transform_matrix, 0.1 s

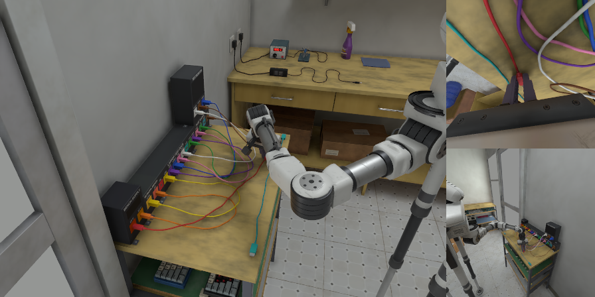R 669 -152 15, -10 -38 -92, 97 -26 0, 11. Base. Camera 525 847 721, 25 -79 -56, -96 -29 -2
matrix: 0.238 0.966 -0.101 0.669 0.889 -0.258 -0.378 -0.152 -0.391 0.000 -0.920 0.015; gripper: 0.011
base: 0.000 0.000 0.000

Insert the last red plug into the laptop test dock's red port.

matrix: 0.237 0.966 -0.100 0.670 0.891 -0.257 -0.374 -0.151 -0.387 -0.001 -0.922 0.017; gripper: 0.000
